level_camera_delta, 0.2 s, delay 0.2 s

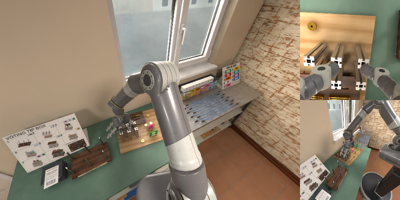R -191 774 476, 1 100 0, -94 0 -34, 34, tips 0 -30 176, 30 122 160, 0 27 178, -30 122 160. Base. Camera 963, 0 70 71, 100 0 0

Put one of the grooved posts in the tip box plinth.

R465516500500499501499t500500500i500505496m500500500r500505496 B500500500
